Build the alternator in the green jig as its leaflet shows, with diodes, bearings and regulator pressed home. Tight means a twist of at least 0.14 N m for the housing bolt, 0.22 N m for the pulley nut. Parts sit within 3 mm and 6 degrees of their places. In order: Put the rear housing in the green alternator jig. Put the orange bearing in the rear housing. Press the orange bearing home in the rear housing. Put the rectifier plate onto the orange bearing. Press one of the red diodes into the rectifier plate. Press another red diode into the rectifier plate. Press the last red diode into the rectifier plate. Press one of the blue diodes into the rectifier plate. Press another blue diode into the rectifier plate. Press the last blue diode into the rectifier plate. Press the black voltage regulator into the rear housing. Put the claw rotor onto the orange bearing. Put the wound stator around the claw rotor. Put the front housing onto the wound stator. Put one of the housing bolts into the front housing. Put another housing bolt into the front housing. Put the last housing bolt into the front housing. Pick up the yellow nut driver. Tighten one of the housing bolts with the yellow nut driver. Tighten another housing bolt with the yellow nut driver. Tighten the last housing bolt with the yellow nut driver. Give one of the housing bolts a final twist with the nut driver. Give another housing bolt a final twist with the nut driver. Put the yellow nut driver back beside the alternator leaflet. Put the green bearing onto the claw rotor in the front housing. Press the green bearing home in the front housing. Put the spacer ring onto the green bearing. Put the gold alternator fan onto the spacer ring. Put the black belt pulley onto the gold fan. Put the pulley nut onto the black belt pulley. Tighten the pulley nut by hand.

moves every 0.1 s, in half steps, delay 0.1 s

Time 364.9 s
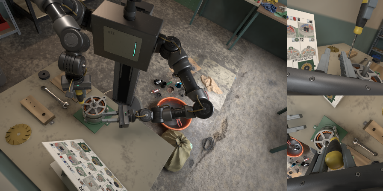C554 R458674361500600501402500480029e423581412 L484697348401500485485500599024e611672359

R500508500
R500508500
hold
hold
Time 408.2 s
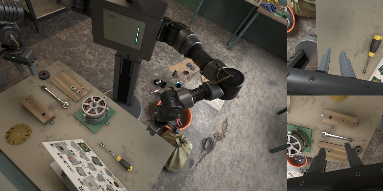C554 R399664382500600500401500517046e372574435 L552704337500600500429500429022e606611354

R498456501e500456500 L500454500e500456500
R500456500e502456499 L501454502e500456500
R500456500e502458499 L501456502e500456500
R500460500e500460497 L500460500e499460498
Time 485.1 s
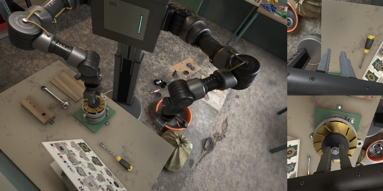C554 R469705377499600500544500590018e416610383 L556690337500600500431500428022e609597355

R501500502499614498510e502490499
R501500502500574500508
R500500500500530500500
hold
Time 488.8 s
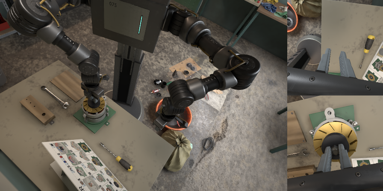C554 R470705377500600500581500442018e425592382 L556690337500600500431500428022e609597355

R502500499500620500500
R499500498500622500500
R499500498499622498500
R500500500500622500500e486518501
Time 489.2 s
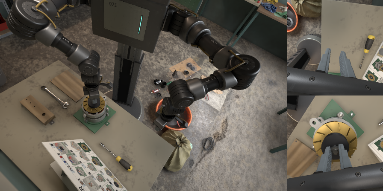C554 R470705377500600500511500401018e421598382 L556690337500600500431500428022e609597355

R500500500500620500500
R500500500500622500500
R500500500500624500500
R498500501500622500500e488516501
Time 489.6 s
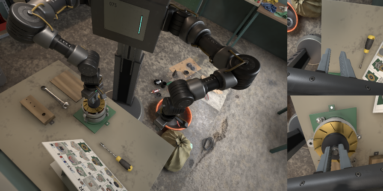C554 R470705377500600500431500428018e419602382 L556690337500600500431500428022e609597355

R498500501500622500500
R498500501500620500500
R498500501500622500500
R498500501500622500500e494516502
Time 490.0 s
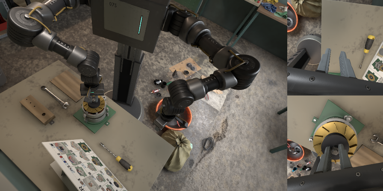C554 R469705376500600499402500517018e417606383 L556690337500600500431500428022e609597355

R500500503500622500500
R500500503500620500500
R501500502500620500500
R501500502500622500500e500504500
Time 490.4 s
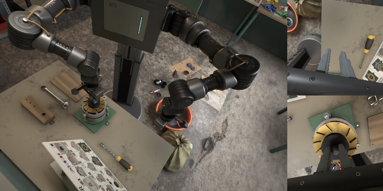C554 R469705377500600499440500580018e415610383 L556690337500600500431500428022e609597355

R501500502500624500500e504490499 Le499498498
R501500502500624500500
R501500502500622500500e496508501 Le500498500
R501500502499622498500e502494499 Le500500500
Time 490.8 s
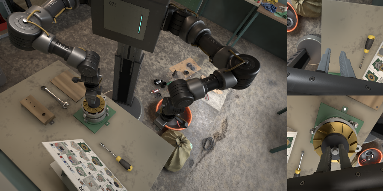C554 R469705377499600500534500594018e415610383 L556691337500600500431500428022e609597355

R503500500499622498500
R503500500500614500510e498506501 Le500502500
R503500500500576500508
hold
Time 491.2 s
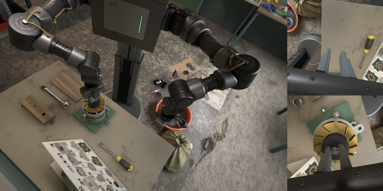C554 R469705377499600500587501549018e416611383 L556691337500600500431500428022e609597355

R500500500
hold
hold
hold
hold
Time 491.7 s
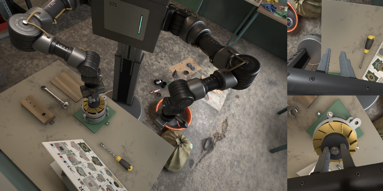C554 R469705377499600500590501544026e416611383 L556690337500600500431500428022e609597355

R500498500500452500500
R500498500500404500500
R499500498500380500500e506480498
R499500498500378500500
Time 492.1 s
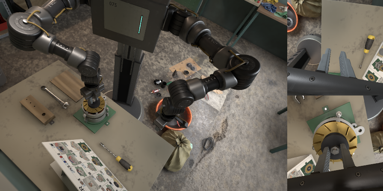C554 R469705377499600500554501584026e416608383 L556690337500600500431500428022e609597355

R498500501500378500500e509476498
R500498500500378500500
R500500500500378500500
R499500498500378500500e512480499
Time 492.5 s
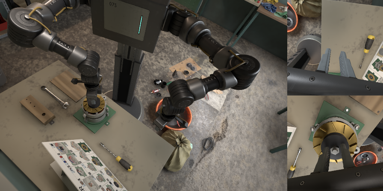C554 R469705377500600499460500592026e418604383 L556690337500600500431500428022e609597355

R499500498500378500500
R502498499500378500500
R502498499500378500500e512478499
R502500499500380500500
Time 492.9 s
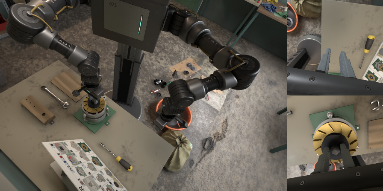C554 R469705376500600500407500538026e420600382 L556690337500600500431500428022e609597355

R500500500498380501500
R501500502500378500500e514476499
R501500502500376500500
R500498500500378500500
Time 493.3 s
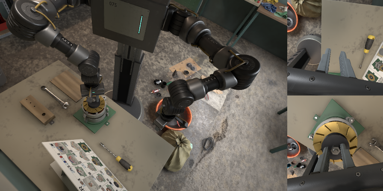C554 R470705376500600499412500453026e423595382 L556690337500600500431500428022e609597355

R501500502500380500500e503498500
R501500502500380500500
R501500502500378500500
R498498501500376500500e500502500
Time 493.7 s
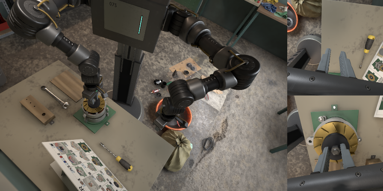C554 R470705377500600500489500401026e425594382 L556690337500600500431500428022e609597355

R501500502500378500500
R500500503500378500500e500502500
R498500501500380500500e500504500
R498500501500386500474
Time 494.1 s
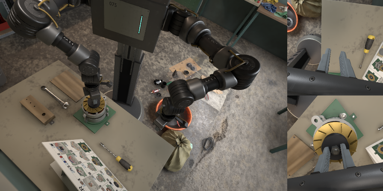C554 R470705377500600500569500427026e424594382 L556690337500600500431500428022e609597355

R498500501500428500500
R500498500500470500500
hold
hold
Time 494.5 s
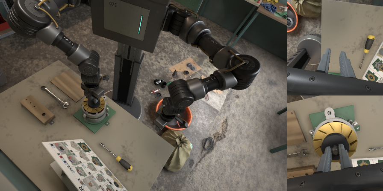C554 R470705377500600500583500445018e425593382 L556690337500600500431500428022e609597355

hold
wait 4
R502498499500548500500
R502498499500598500500 L498500501500500500504
R502498499500620500500 L488502507502498506500
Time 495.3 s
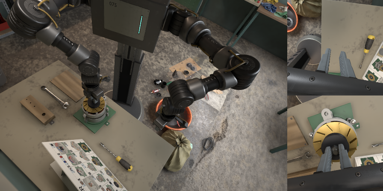C554 R470705377500600500561500421018e423595382 L556690337500600500431500428026e609597355

R502498499500622500500 L473504515505496514500
R502498499499622498500 L451510528510492527500
R502498499499622498500 L428514540517488540500
R500498500500622500500e488514501 L405516553522484551500
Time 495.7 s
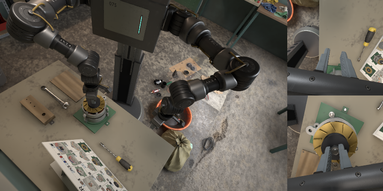C554 R470705377501600500478500402018e420601382 L546692343482598507436493424026e612602357

R500498500500620500500 L394516558526482555500
R500498500500620500500 L389514562530482558500e526574515
R500498500500622500500 L387512563531484559500e519580516
R498498501500622500500 L389510562534486560500e509590516
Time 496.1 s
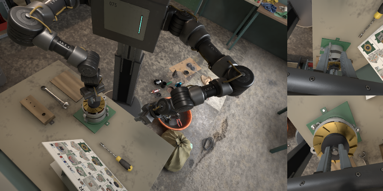C554 R470705376500600499407500463018e418604382 L520696356441577522451487414026e617616359

R498498501500622500500 L391510560535486558500e499598516
R498498501500622500500 L391510560538486559500e487606517
R498498501500620500500 L397508558537488557500
R498498501500624500500 L406506554535492554500
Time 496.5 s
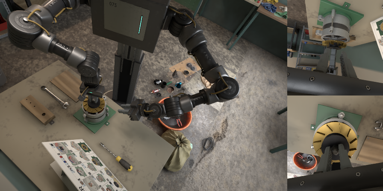C554 R469705376500600499407500537018e416609383 L501698367417546531462493408026e614637362

R500498503500624500500e497514500 L418504548530494545500
R500498503500620500500e503492498 L442504533521496532500
R500498503500620500500 L462502523514496522500
R501498502500622500500e498504501 L478500514e490524510
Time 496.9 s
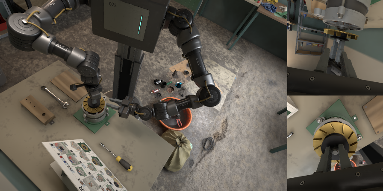C554 R469705377499600500480500598018e415610383 L488699374407518533466500406026e608653366

R501498502500614500500e504490499 L483502510502500503500e487512499
R501498502500574500500 L474500509
R501498502500530500500 L464500512
Re502490499 L461498514
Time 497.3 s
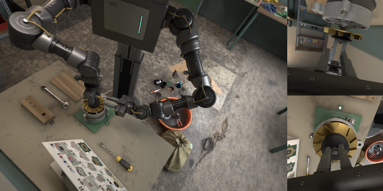C554 R469705377499600500524500597018e416609383 L483699376408517534466500406026e604656365

L460498517
L469498512
L482498509
L492500503
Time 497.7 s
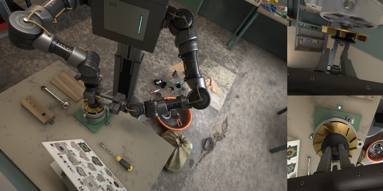C554 R469705377499600500524500597018e416608383 L476698378408517534466500406026e599658364

L497500502
hold
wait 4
L503498500
hold
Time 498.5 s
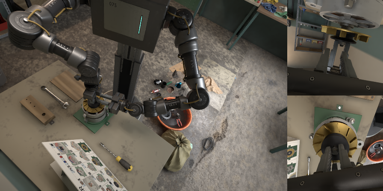C554 R469705377499600500524500597018e416608383 L476698379408517534466500406026e598658364

L501500502
hold
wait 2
L497498502
L494498505
